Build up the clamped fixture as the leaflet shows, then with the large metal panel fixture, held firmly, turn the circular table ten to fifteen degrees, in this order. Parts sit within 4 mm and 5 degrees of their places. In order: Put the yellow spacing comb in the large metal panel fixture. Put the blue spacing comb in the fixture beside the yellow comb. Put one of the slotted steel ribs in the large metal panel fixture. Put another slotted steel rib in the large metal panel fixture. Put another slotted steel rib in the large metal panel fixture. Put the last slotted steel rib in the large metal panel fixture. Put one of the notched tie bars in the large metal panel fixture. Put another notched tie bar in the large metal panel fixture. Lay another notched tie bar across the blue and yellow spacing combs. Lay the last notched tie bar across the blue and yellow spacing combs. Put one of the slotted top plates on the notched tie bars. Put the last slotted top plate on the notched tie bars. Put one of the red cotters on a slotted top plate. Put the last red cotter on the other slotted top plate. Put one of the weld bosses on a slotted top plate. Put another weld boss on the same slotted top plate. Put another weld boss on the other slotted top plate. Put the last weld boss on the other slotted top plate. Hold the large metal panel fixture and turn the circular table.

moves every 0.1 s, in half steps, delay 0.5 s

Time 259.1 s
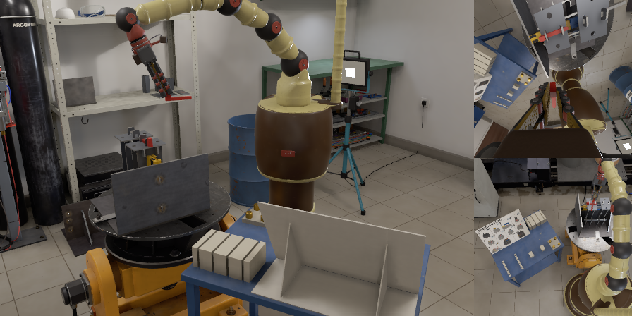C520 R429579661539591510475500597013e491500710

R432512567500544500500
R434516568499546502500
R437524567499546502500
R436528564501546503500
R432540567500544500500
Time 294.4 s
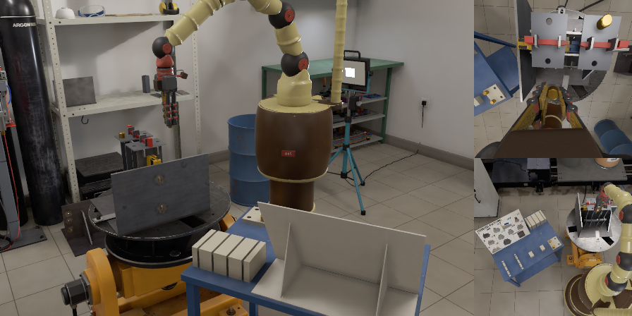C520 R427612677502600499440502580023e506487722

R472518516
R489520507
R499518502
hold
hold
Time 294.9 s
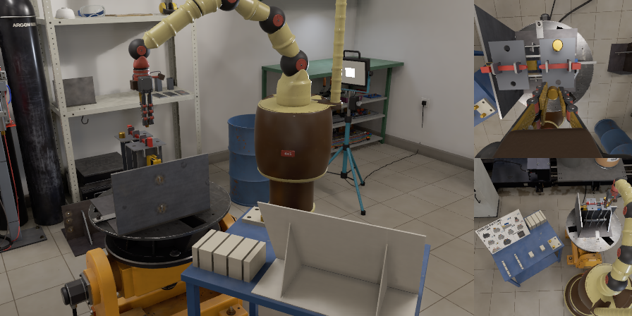C520 R404615689501600499446501584023e491496725

hold
hold
hold
hold
R503496502
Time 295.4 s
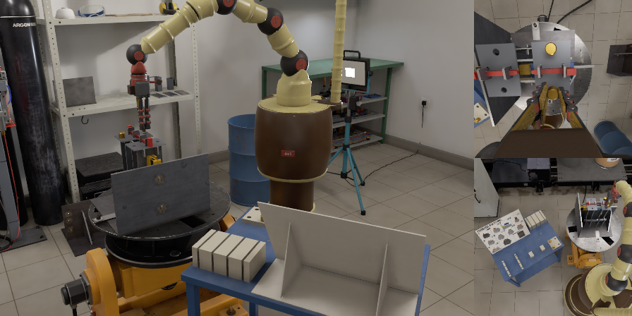C520 R401620690500600499446501584023e488500725

R506496501
hold
hold
hold
hold
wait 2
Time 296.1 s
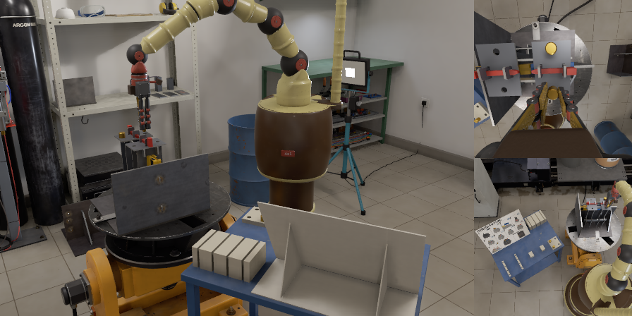C520 R402620690500600499446501584023e488500725

R502498501
R502502504501500498500
R502504504
R501504503
R502504501
R503506502
R503506502
R503506502
R502506501
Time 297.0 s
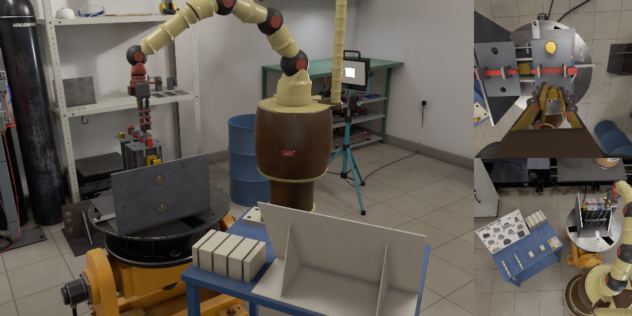C520 R402621690502600500446501584023e487501725

R502506501
R503502502
R503498502
hold
hold
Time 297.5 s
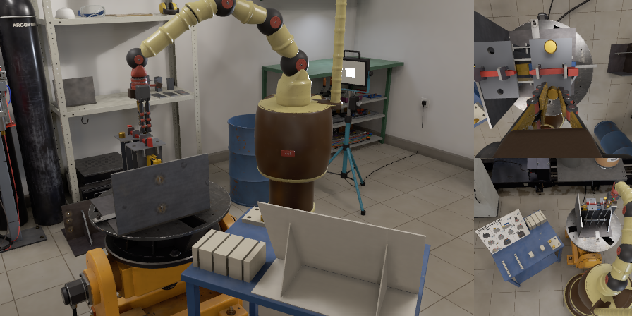C520 R402623690501600500446501584023e487502725

R502496501500500500519
hold
hold
hold
hold
hold
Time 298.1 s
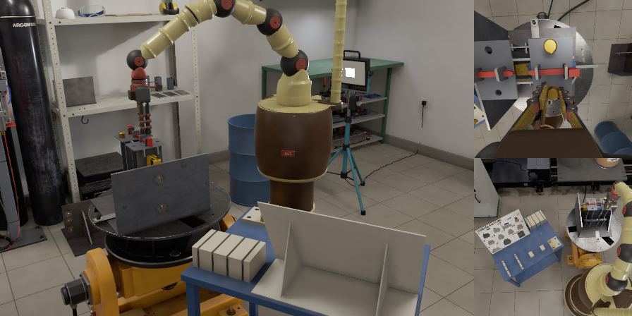C520 R402625690501600500446501584023e486503725

hold
hold
hold
hold
R503486502
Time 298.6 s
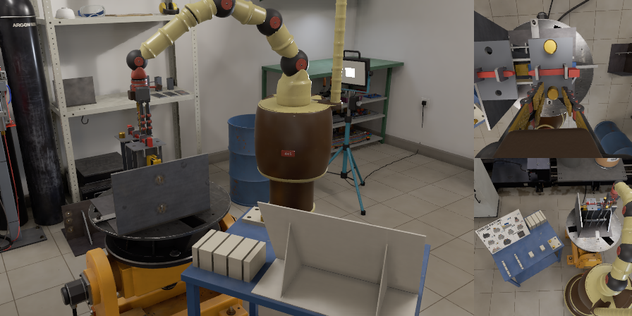C520 R402625690501600500446501584042e486503725

R503472502
R505458499
R513454494
R529456478
R550462460
R572464438
R589468425
R600474418
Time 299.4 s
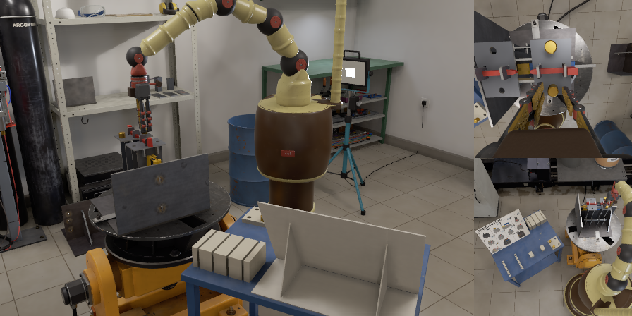C520 R402621690501600500446501584042e488501725

R602484415500498500500
R602496415498494499500
R604508416498492499500
R603516417498488499500
R603522417498484499500
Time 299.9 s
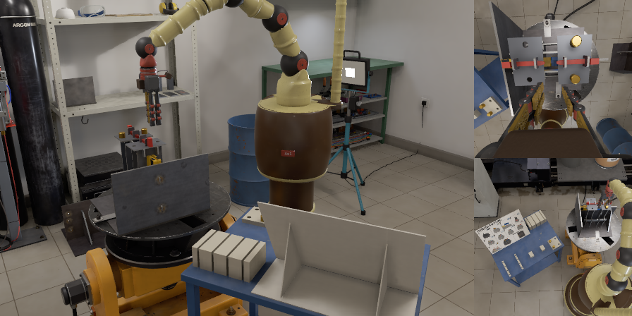C520 R416611677501600500446500584042e498492721

R604530420498482499500
R604536420498482499500
R603540422498482499500
R602544426498482499500
R602550431498482499500
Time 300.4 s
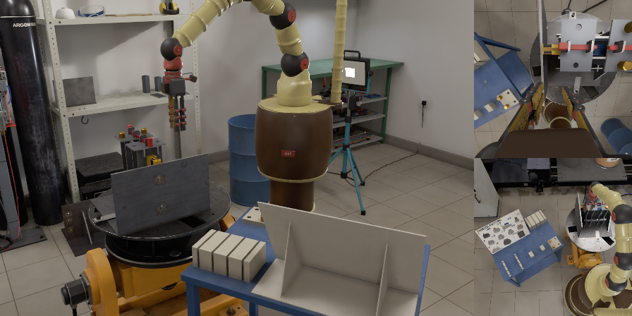C520 R443612654500600500441500581042e512487712

R604558436498484499500
R603564441498484499500
R603568445498482499500
R602576454498482499500
R600582462498482499500
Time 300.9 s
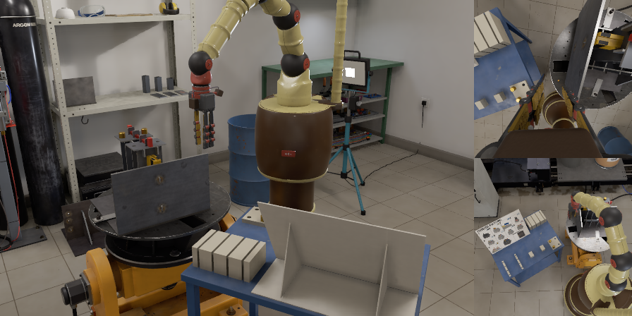C520 R469622633500600500429500570042e522490700

R593588469498482499500
R588590474498484499500
R575588480497488498500
R560582485497490498500
R540572491498494499500
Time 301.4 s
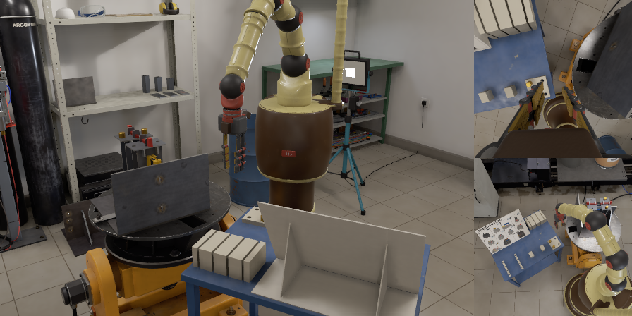C520 R496640617500600501419499558042e531499686

R523560493498496499500
R511540497
R502524501
R499508502
hold
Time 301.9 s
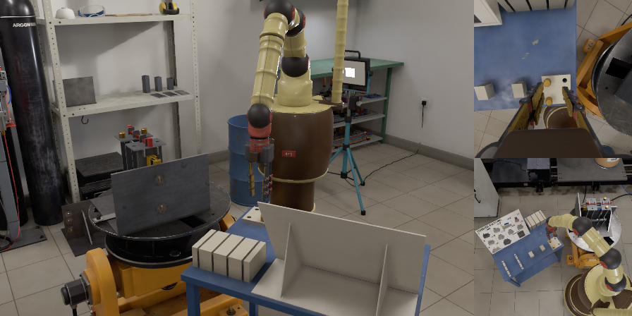C520 R518664610500600501412500547042e538513674

hold
hold
hold
hold
R498498503
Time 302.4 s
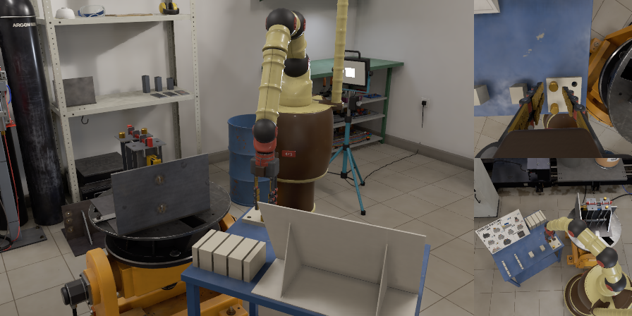C520 R521674609500600500411500545042e539520669

R497498505
hold
hold
hold
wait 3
R499508502
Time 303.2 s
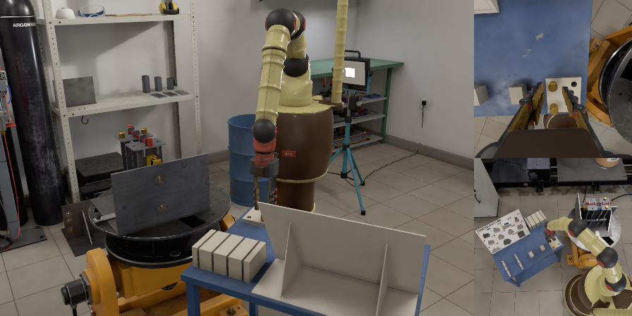C520 R521674609500600500411500545042e539520670

R499520502
R501534503502500501500
R500538500
R500532500
R501520503
R499508502
hold
R499496502
R499496502500500500460
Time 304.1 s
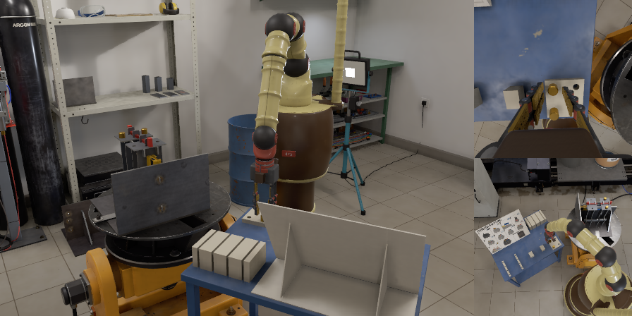C520 R521681609500600501411500545042e538525667

R499496502500500500460
R499496502500500500460
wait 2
R501496503497500501464
hold
R501498503500500500500
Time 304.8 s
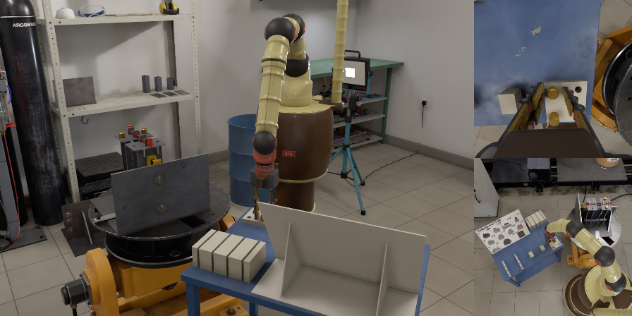C520 R521684609500600501411499545042e538528666

hold
hold
R499496502
R499486502
R499476502
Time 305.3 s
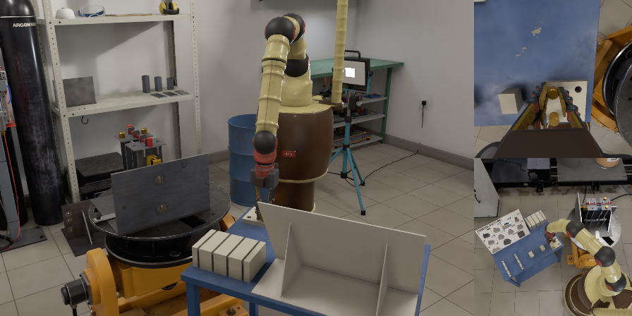C520 R521684609500600500411500546024e538527666

R499470502
R499474502
R499482502
hold
hold
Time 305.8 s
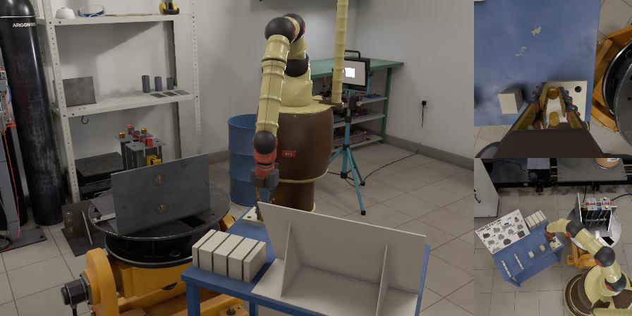C520 R521684609500600501411499545023e538527666

hold
R499486502
R499470502
R499450502
R499436502
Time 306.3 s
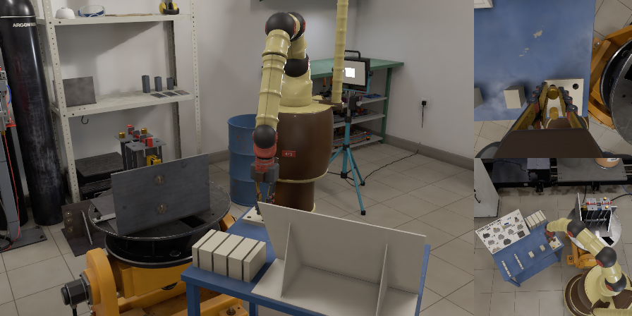C520 R521679609500600501411499545023e539524668

R495434504
R485438505
R462434512
R441426516500502500500
R422412521500506500500
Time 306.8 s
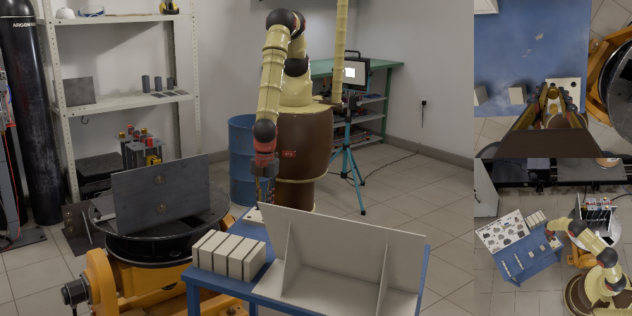C520 R520672609500600500411500545023e539520670

R410406525503510499500
R402402528503512499500
R400404526500514500500
R400408526500514500500
R399408528502516501500
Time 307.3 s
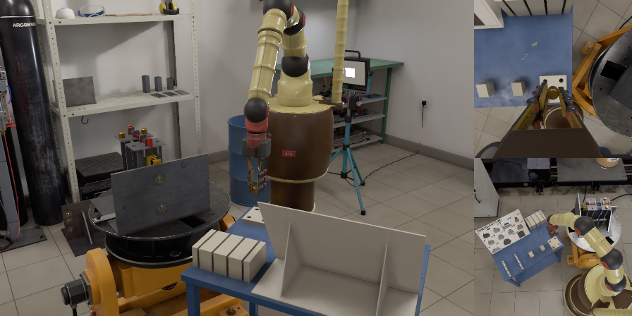C520 R512655611500600500411500546023e537508677

R396412529502516501500
R396414529502516501500
R394416530502516501500
R391420530501518503500
R389430534501518503500
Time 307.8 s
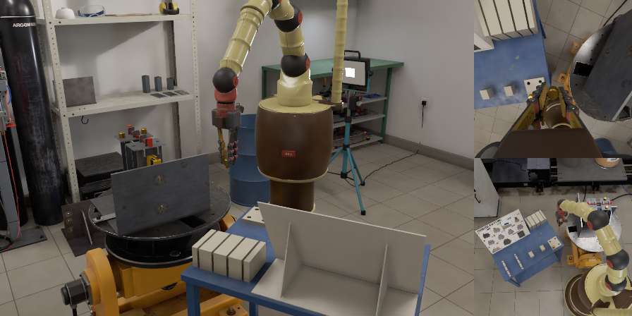C520 R486631618501600500417501556023e528496690

R387440537500516500500
R382452541500516500500
R377464545501516503500
R377480550501516503500
R379492554501516503500
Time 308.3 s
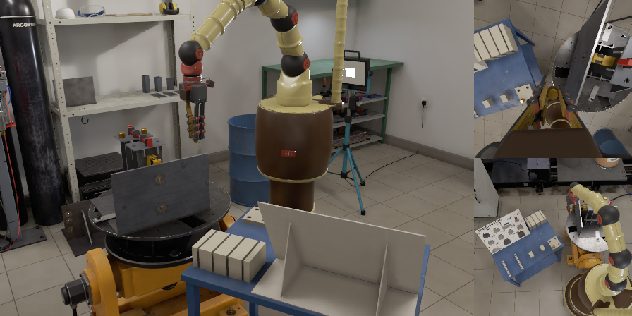C520 R457610626501600500427500568023e518492698

R384508554499514502500
R389522550499512502500
R407542542501510503500
R429554532501508503500
R461558519
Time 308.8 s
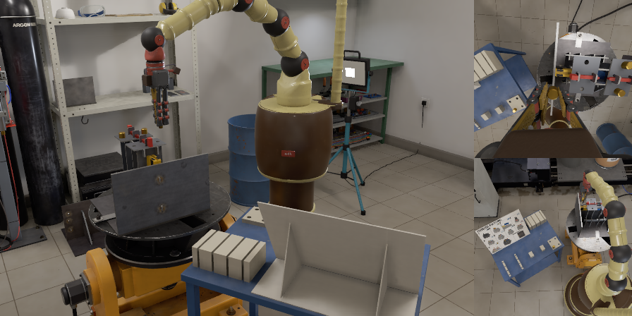C520 R425601638501600500438501578023e503497702

R485552510
R501538503
R504522500
R504508500
hold
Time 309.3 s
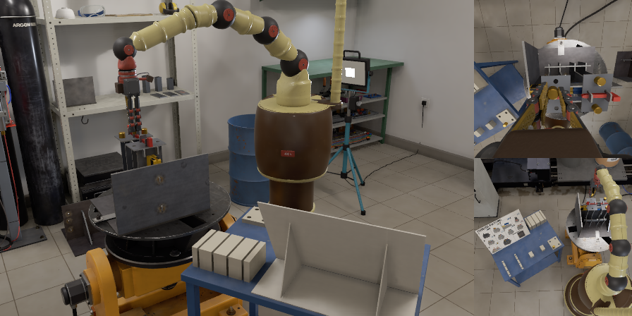C520 R400611649502600501446501584023e486513704

hold
hold
hold
hold
R506496501
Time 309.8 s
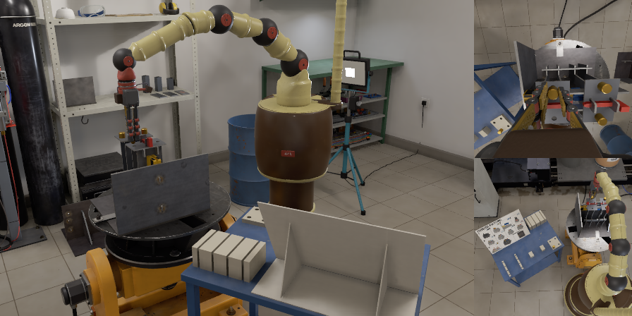C520 R399619649501600500446500584023e483517704

R507496500
R506494501
hold
hold
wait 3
R503496502
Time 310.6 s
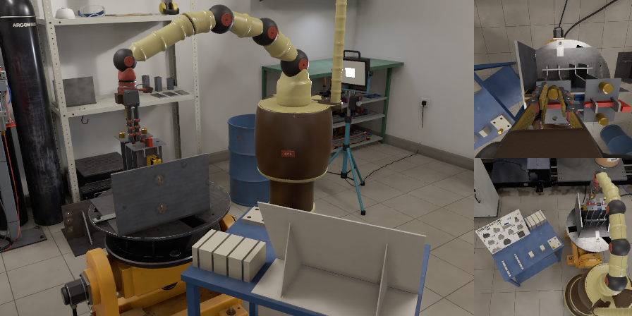C520 R399619649501600500445500584023e484517704

R503500502
R502502504
R502502504500502500500
R502502504
R502504504
R502506504
R503506502
R503506502
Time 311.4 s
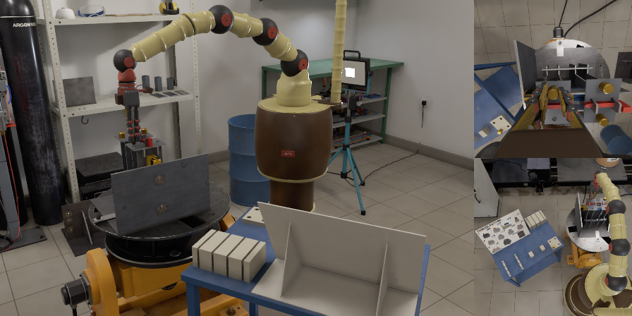C520 R399620649501600500446500584023e484517704

R503504502
R503504502
R502504501
R502504501
hold
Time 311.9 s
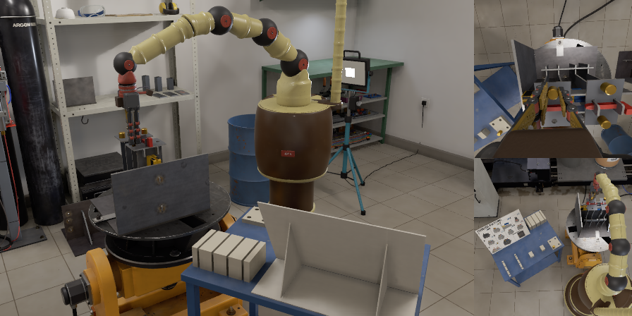C520 R399623650501600500446500584023e483518704

hold
R503498502500500500519
hold
hold
hold
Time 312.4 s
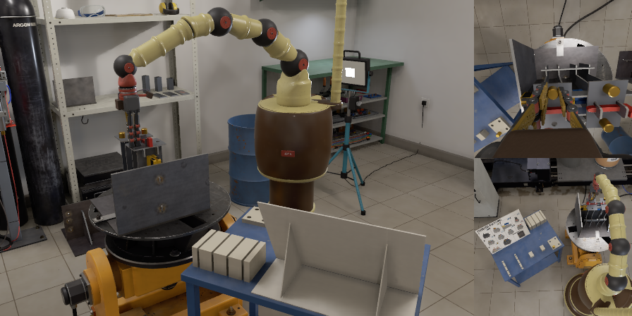C520 R399625650501600500446500584023e483519703

R503496502
hold
hold
hold
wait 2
R503484502
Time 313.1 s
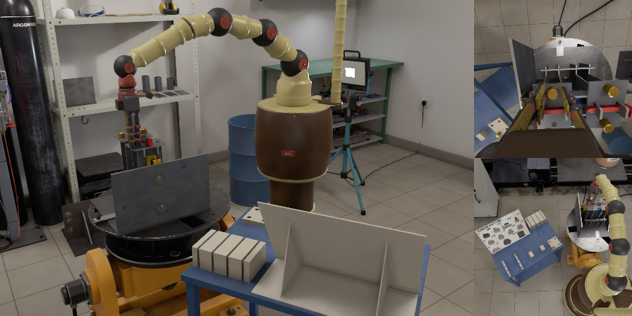C520 R399625650501600501446500584038e483520703

R503472502
R505458499
R512454496
R532454482
R553458466
R575460449500498500500
R593462439500494500500
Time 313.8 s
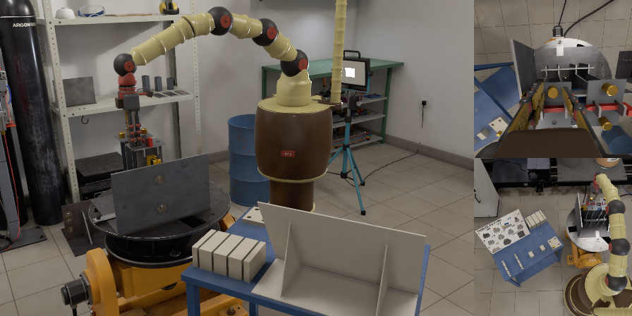C520 R399623650501600500446500584042e483518704

R608474436500490500500
R617490442500488500500
R620510451498488499500
R622524459498486499500
R622538468501484498500
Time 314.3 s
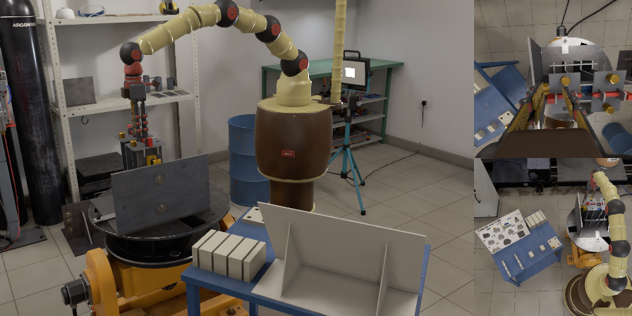C520 R409612643501600500446500584042e490510702

R622546475501484498500
R622550482499486497500
R624546488498486499500
R623542492498486499500
R626542496498484499500
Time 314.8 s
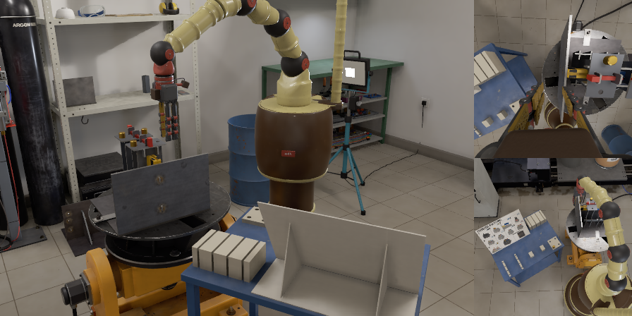C520 R439612627500600500437500578042e507500697

R627540502498484499500
R628536504501486498500
R629534507501486498500
R628536509498486499500
R622546510498484499500
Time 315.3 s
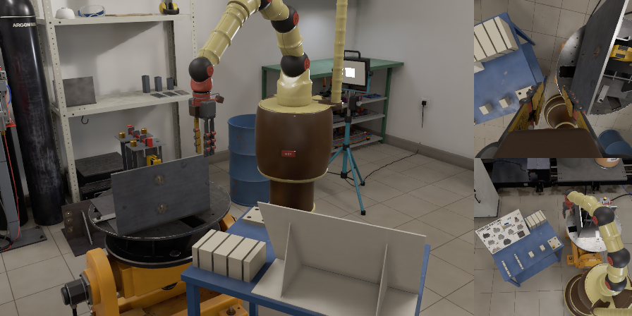C520 R471626622500600500427500569042e521495693

R613558510499484497500
R597580509499486497500
R578594507499488497500
R551600505499490497500
R527594502498492499500
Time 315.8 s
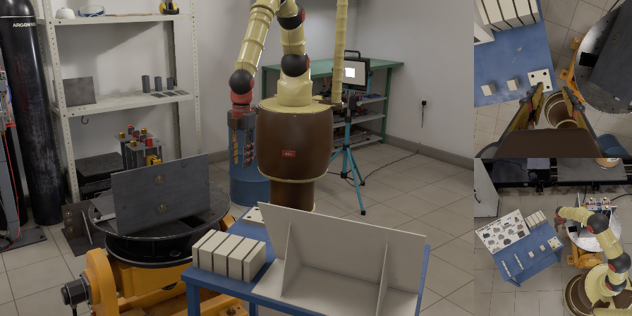C520 R504637623499600500419499558042e536493691

R508580502
R501562503498498499500
R496540500
R496524502
hold
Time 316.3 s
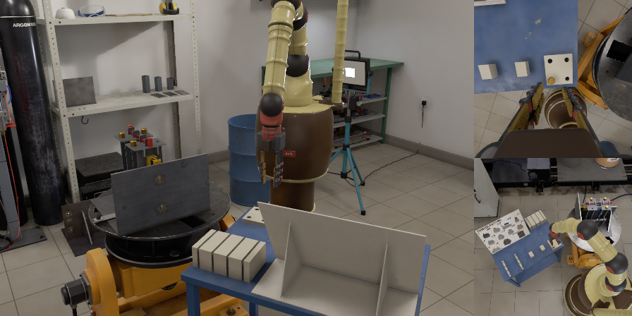C520 R528658624500600500412499548042e544502682

R499500502
hold
hold
hold
hold
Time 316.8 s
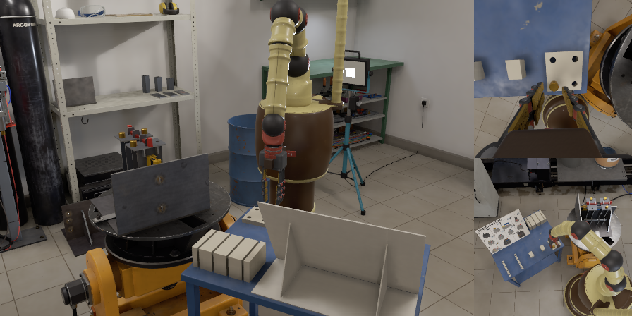C520 R529674624500600500411500546042e543513675

R496498502
R493498503
hold
hold
hold
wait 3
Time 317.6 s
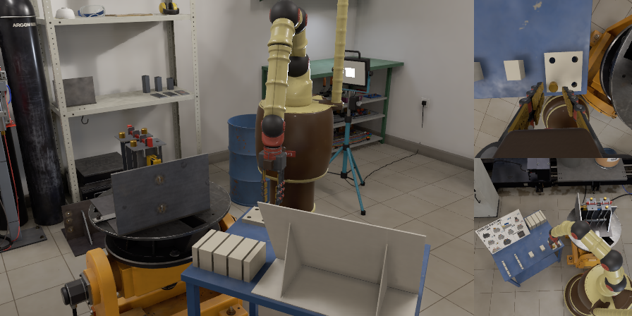C520 R529674624500600500411500546042e543513675

R501508503
R502520504503500499500
R501534505
R501538503
R499532502
R499520502
R499508502
hold
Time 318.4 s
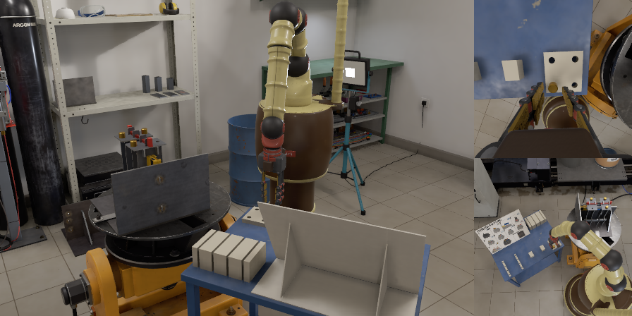C520 R529676625500600501411500546042e542515674

hold
R499496502500500500460
R499498502500500500460
R499498502500500500460
hold
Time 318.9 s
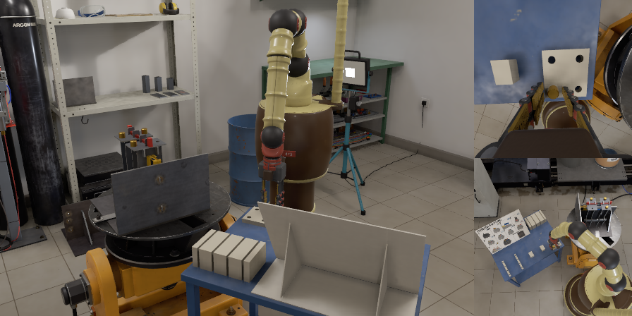C520 R529684625500600501411500546042e542521671

R499496502498500499461
hold
hold
hold
hold
hold
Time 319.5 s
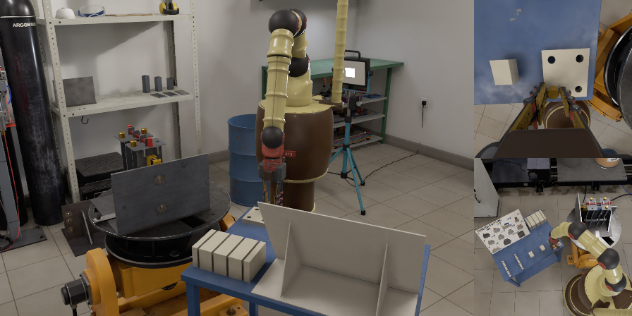C520 R529684625500600501411500546028e542521671

R501494503
R501486503
R499476502
R499472502
R499474502
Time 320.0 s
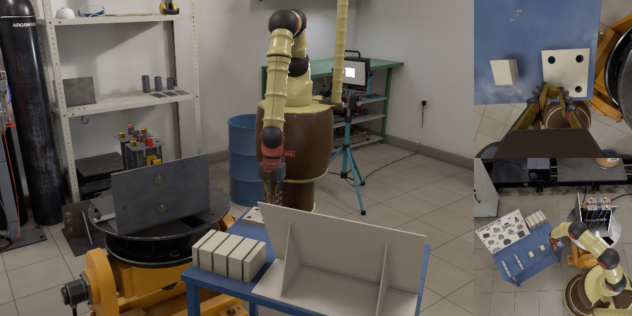C520 R529684625501600501411500546023e541521671

R499484502
hold
hold
R499484502
R501470503
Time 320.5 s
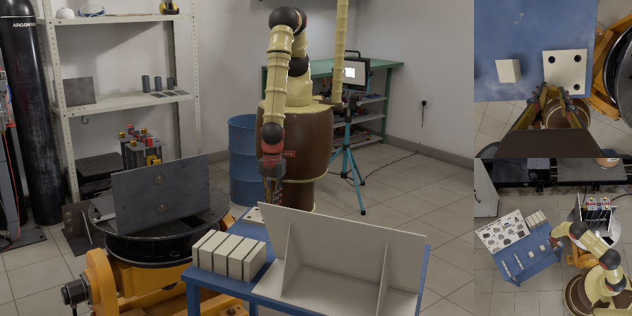C520 R529680625501600501411500546023e542518673

R499450502
R501438503
R499424502
R494418506
R477404514
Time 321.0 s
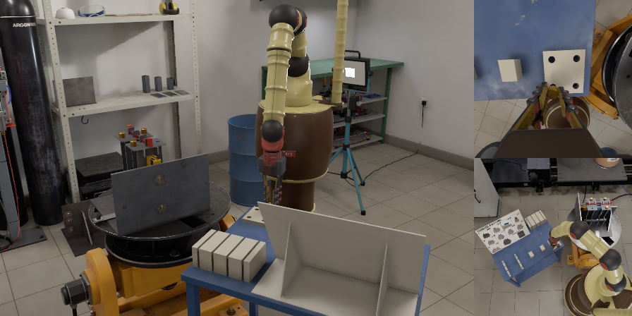C520 R529678625501600501411500546023e542516673

R459392526
R437394539502506501500
R421404550502510501500
R408420559503514499500
R399430563503518499500
